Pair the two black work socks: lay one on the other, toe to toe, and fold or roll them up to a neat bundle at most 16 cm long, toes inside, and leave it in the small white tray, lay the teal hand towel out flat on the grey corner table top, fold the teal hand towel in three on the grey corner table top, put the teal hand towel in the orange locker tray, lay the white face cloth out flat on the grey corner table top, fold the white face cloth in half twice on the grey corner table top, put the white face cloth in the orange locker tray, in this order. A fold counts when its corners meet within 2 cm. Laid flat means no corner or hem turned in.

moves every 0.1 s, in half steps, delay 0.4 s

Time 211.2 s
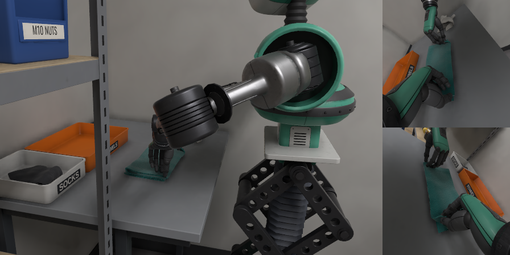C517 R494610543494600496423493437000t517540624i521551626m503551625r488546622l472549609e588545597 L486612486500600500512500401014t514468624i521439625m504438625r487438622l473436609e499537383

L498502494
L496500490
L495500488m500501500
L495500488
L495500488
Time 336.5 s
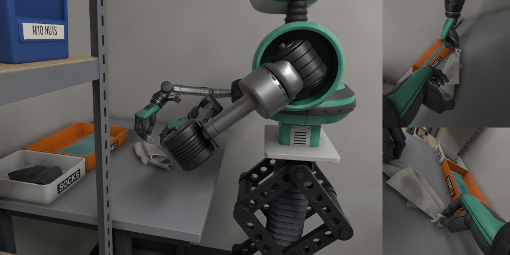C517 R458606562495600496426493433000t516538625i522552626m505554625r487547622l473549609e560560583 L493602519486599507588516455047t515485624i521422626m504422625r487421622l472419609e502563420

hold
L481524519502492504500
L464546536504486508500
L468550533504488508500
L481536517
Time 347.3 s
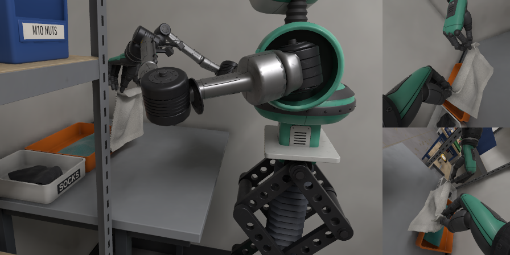C517 R455548550476597506464497407000t516538625i522553626m505554625r487547622l473549609e543542585 L445548510475596512556524421000t515460624i522449626m502452625r487453622l472451609e489532404

hold
hold
R494522502 L492526500498500500500
R486546503 L484552499
R484562503 L482568497
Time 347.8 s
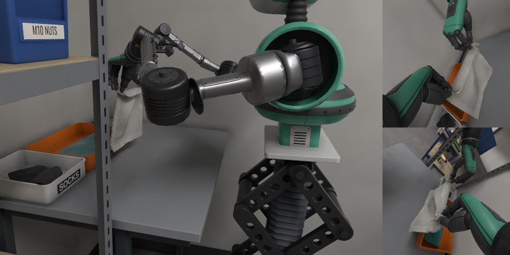C517 R455548550476597506464497407000t516538625i522553626m505554625r487547622l473549609e543542585 L445548510475596512556524421000t515460624i522449626m502452625r487453622l472451609e489532404

R488560503 L486566495e508522490
R504558500 L502560494500502500500
R524550497 L522552491500504500500
R548544492e553518522 L547544488500504500500
R565540489 L563542483498504500500
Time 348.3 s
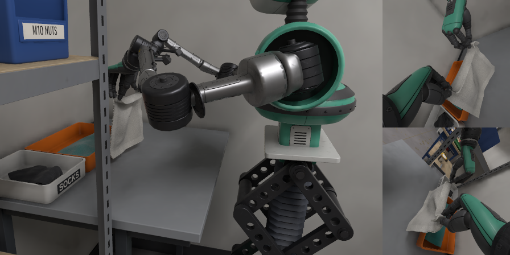C517 R453557551477597505463496407000t516538625i522553626m505554625r487547622l473549609e544546583 L443559510475596511556524420000t515460624i522449626m502452625r487453622l472451609e490537404

R573542487 L571542481496504498500
R575544487 L573544479496504498500
R575550487 L573548479496506496500
R577554488 L575554479496508496500
R579556488 L575556481496508496500t505465481
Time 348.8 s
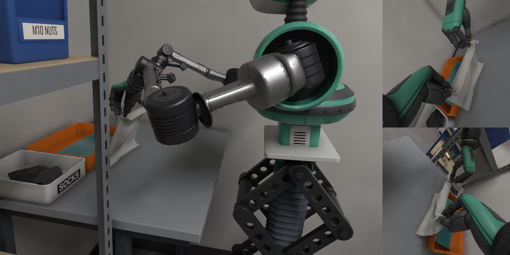C517 R460569549476597506464496407001t516538625i522553626m505554625r487547622l473549609e554550587 L450570507476596512554523419000t515460624i522449626m502452625r487453622l472451609e493541399

R579556488500500498500 L575558481494508496500e521516475
R575556487498500496500 L571558481494510494500
R571558487498498494500 L567556481494510494500
R567558489498498494500 L565558481494512494500
R565558489498498494500 L563556483496512494500
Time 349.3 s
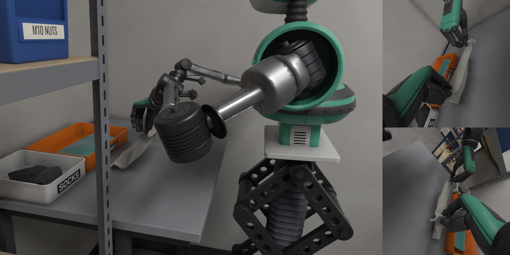C517 R481583545476597506464496407001t516538625i522553626m505554625r487547622l473549609e577550594 L471584502479597510549519415000t515459624i522449626m502452625r487453622l472451609e500548390

R562554491498498494500e537464514 L561554483496512494500
R560550491498498494500 L557550485496512494500
R556544493498498492500 L551546484496510494500
R548536494498500492500 L543536486496508494500
R530522497 L527522489
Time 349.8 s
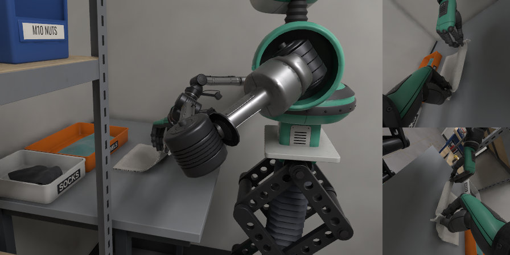C517 R499598541480598503465496406001t516538625i522553626m505554625r487547622l473549609e590544597 L489599497485599509541514410000t516459624i522449626m502452625r487453622l472451609e506553385

L510508494
hold
Lm503510494
hold
Rr500501500l499501500 L496502498i497523488
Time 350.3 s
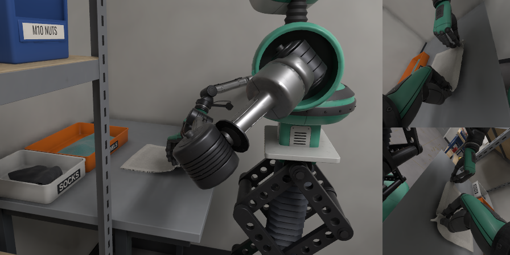C517 R510606539485599501465496406001t516538625i522553626m505554625r487547622l473549609e594538598 L500607494490599508536511407000t516459624i522449626m502451625r487453622l472451609e509555383

R500504504t502525488i498486494m500499498r499508501l499506501 L498506496t502478489i498513494m502502497r499493501l498493501
R502508506t500500497i499506499m499512500r499520502l497520501 L500510494t500503498i500490500m502486500r498479502l498484502
R504510506t499481500i499519499m500517500r500529501l500526500 L502512494t500522501i499477500m500478500r500475500l500473500
R504508504t499476501i499519499m500515500r500520500l501519499 L504512496t500527502i499480500m501478500r501483499
R502506502i499517499m500512501r501510498 L506510496t500520502i499483499m501485500r502492498l502489498
R502506504t500493500i500507499l501505499 L504508496t500507500i500494499m501494500r501494499l501495499
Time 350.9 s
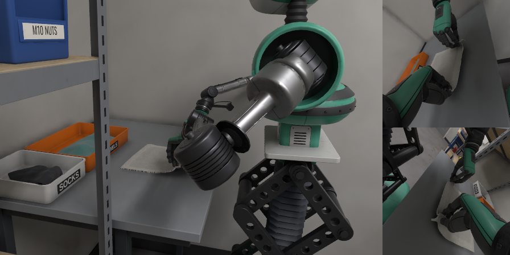C517 R510607539485599501465496406002t516539624i522555627m504557625r487552622l472553610e594538598 L500608494490599507536510407000t515459623i522447626m502448625r487449623l471447610e510555382

R502504504m500503500 L504504494
R502500506 L502500494
R502498506 L502500494i500501500
R502498506 L502500494
R502500506 L504500492
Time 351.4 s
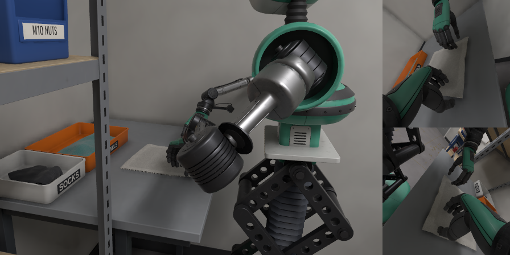C517 R511609540485599502465496406045t515517624i521577625m504577625r487576622l472578609e595538599 L501611492490599507536510407044t515483624i521423625m504424625r488424622l472421609e511556381

R502498506 L504496492
R502486508 L502484490e496484492
R502470510 L498468490
R497456516500502500500 L491450486
R493452520498508498500 L483444481500498500500
